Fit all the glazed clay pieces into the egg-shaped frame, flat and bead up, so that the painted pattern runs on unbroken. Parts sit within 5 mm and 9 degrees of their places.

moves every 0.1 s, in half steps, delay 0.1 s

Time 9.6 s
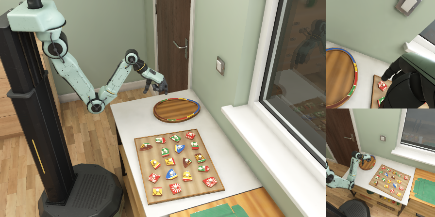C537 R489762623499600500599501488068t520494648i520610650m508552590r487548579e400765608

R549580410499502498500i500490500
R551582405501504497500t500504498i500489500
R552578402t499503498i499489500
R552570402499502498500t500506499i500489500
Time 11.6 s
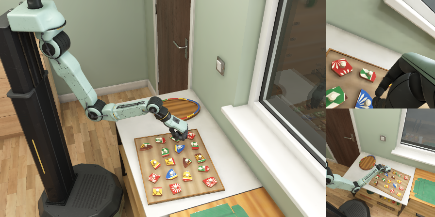C537 R518800570500600500599500483005t519539648i521573649m508552589r487548579e406763591

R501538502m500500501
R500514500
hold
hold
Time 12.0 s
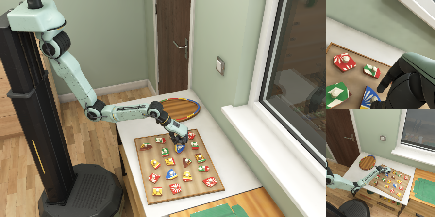C537 R518805571500600500599500483010t519536649i521576650m508552590r487548580e405763591

hold
R502498495
R502496486498502501500
R504494473498504501500
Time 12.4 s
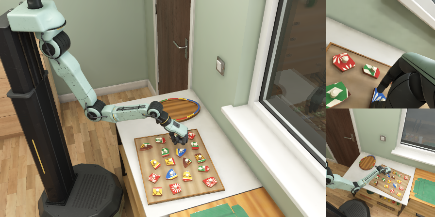C537 R518805569500600500598500483010t519536649i521577650m508552590r487548580e406763591

R507492465500504500500
R505498470500504500500
R502506481
R500506491
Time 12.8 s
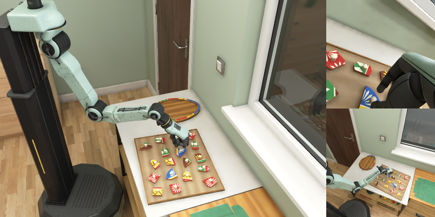C537 R519805563500600500598500480010t519536649i521577650m508552590r487548580e408762589

hold
hold
R500502500
R500504500
R500508500
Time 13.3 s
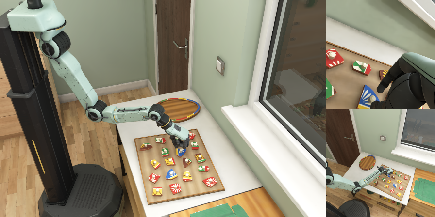C537 R519805563500600499598500480010t519536649i521577650m508552590r487548580e408762589

R501510502
R501510502
R500508500
R500510500
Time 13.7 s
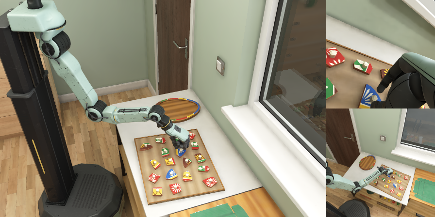C537 R519807563500600499598500480010t519536649i521577650m508552590r487548580e407762589

R500510500
R500510500
R500510500
R500510500
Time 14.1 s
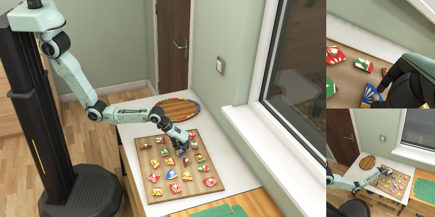C537 R520809563500600499598500480010t519536649i521577650m508552590r487548580e407762589

R500508500
R500508500
R500510500
R500510500
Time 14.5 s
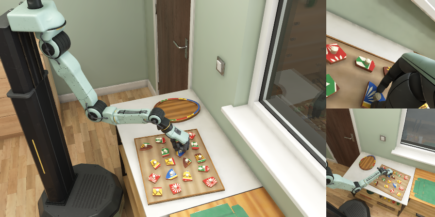C537 R520811563500600499598500480010t519536649i521576650m508552590r487548580e407762589

R500500500
hold
hold
hold
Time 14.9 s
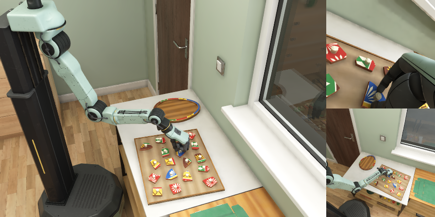C537 R520811563500600499598500480010t519536649i521576650m508552590r487548580e407762589

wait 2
Rt500501500i499501501
R498500501t500505500i500498500
Rt500506500i500496500
Rt500505500i501494500
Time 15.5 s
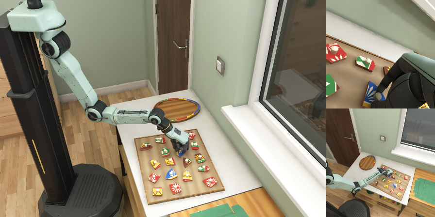C537 R519811563500600499598500480005t519540649i521575650m508552590r487548580e407762589

Rt500505500
Rt500502500i500500499
Rt501503499i501496499m500500499r500500499
Rt501507497i501491497m500500497r500500497
Rt501509497i502488497m500499496r500500496
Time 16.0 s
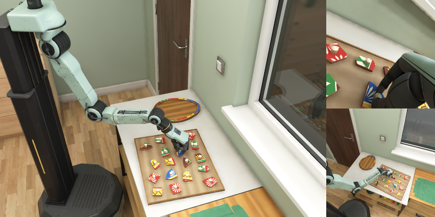C537 R519811563500600499598500480002t520542649i521573650m508552589r487548579e407762589

R500486500m500500496
R500462500t501510497m500500496r500500497
R503450505502498499500i501491497m500500496r500500497
R505454518m500500496r500500497
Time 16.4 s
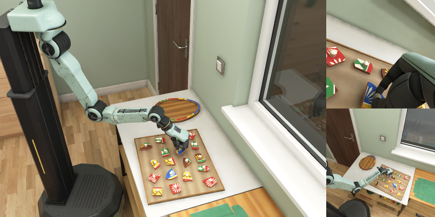C537 R520805563500600500598500481001t520542648i522571650m508552583r487548574e408762589

R511464539501498502500m500500496r500501497
R518474563501496502500m500500496r500501497
R523482585500494500500
R528484605500494500500m500501497r500501497
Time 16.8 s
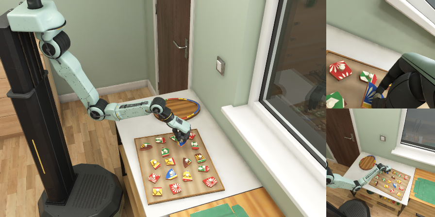C537 R523799576500600500599500483001t520542648i521572650m508552579r487549571e410761592

R530488613500494500500
R529492615502492499500
R529494615502492499500m500501499r500502498
R531494614500492500500
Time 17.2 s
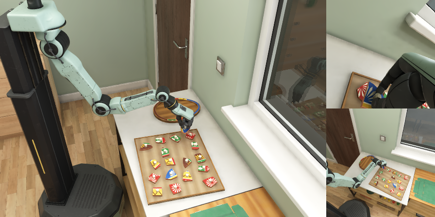C537 R530797602500600500599500488001t520542648i521572650m508554577r487551568e415759600

R529496615500492500500
R528500614502492499500
R530502613502492499500
R531504614502492499500
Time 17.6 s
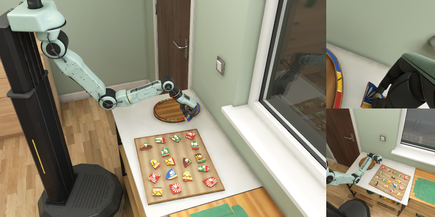C537 R536797627499600500600501494002t520542648i521572650m508554576r486552567e422755610

R531506614502494499500
R528508614500494500500
R525508604499492498500
R523506589501494497500
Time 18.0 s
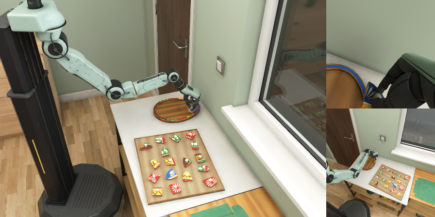C537 R542799652499600500600501500002t520542648i521572650m508554576r486552567e431747621

R517510565502496499500
R512514541
R505524520
R503536505
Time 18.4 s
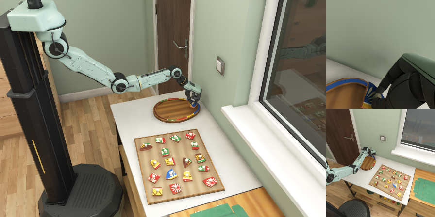C537 R545802662499600500600501502002t520542648i521572650m508554576r486552567e435741626

R500530500
R499514498
hold
hold
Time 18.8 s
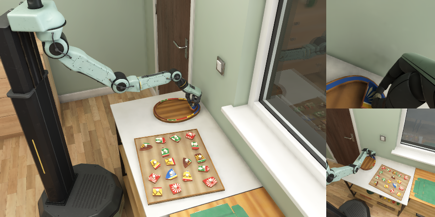C537 R545807662500600500600500502002t520542648i521572650m508554576r486552567e435741626

hold
R502500499
R505504497
R505506497499498498500
hold
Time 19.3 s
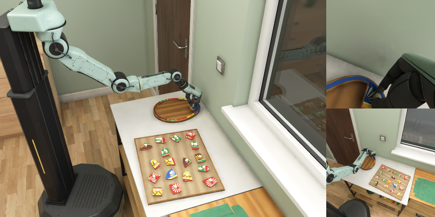C537 R546807662500600500600500502002t520542648i521572650m508554576r486552567e436741626

R500504500500500500500
R500506500
R500508500
R500508500
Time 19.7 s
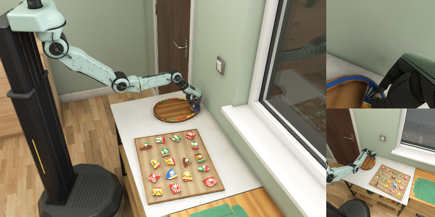C537 R546809662500600500600500502002t520542648i521572650m508554576r486552567e436740626

R500508500
R500506500
R500506500
hold
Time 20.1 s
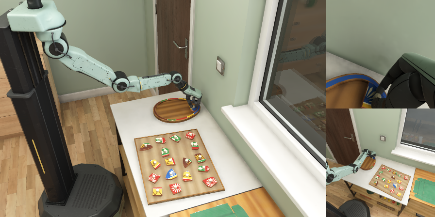C537 R546810662500600500600500502002t520542648i521571650m508554576r486552567e436740626

hold
hold
Rt500509498
Rt500504499i500496499
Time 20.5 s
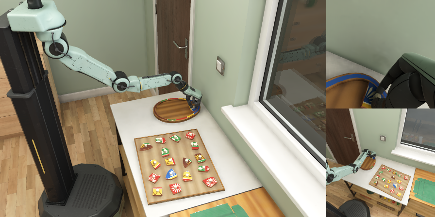C537 R546811662500600500600500502002t520542648i521571650m508554576r486552567e436740626

Rt500499500i500499500
Ri500501500
hold
Rt500500499i500501500
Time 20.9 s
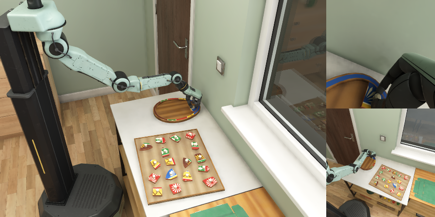C537 R546810662500600500600500502005t520540649i521573650m508554576r486552567e436740626

Rt500499500i500502500
Rt500497500i499503500
Rt500497500
Rm500500502r500499502
Ri500501500m500498505r500497507
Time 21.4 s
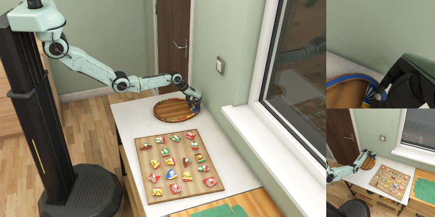C537 R546810662500600500600500502009t519537648i521576650m508554576r487552567e436740626

R500488500t500499500m500498509r500497508
R500472500m500500506r500498508
R496464493500498500500m500500503r500499506
R488466481500494500500m500500503
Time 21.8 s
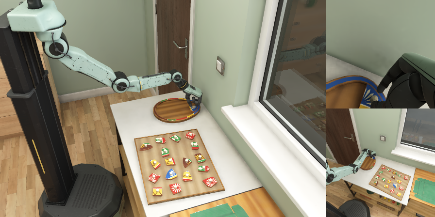C537 R546805662500600500600500503010t519536648i521576650m508553584r487548577e435741626

R480474461500488500500m500500503r500500502
R469482439500482500500
R458488416500474500500m499500503
R450490400501468502500
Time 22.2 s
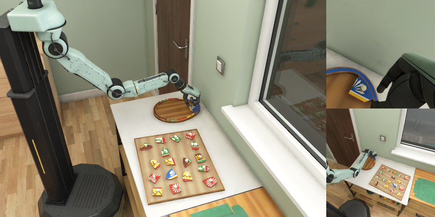C537 R539801649501600500599499516009t519536648i521576650m508553587r487548579e427751616

R444492389501466502500m500500502
R443494387501466502500
R442496386499466503500
R442496386498464501500
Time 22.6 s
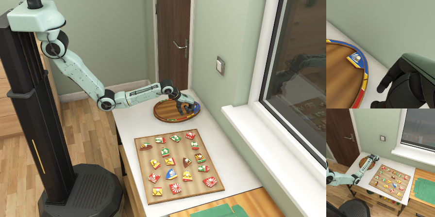C537 R527799625501600500591499541009t519536648i521576650m508552589r487548579e417758603

R443498387501464502500
R445498387501466502500
R445500387499466503500
R443502387499464503500
